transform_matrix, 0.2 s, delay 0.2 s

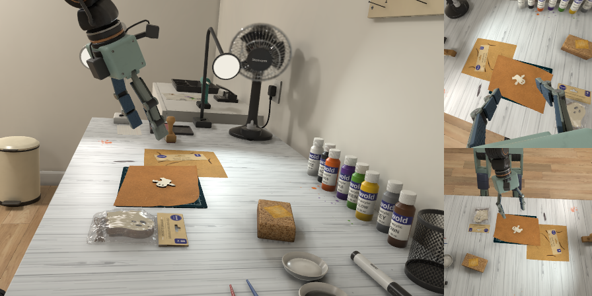R 472 124 139, 41 22 -89, 48 -88 1, 90. Camera 442 -683 322, 22 94 -26, 97 -20 10
matrix: 0.776 0.480 0.410 0.472 0.428 -0.877 0.217 0.124 0.464 0.007 -0.886 0.139; gripper: 0.090

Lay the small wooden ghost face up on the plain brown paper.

done
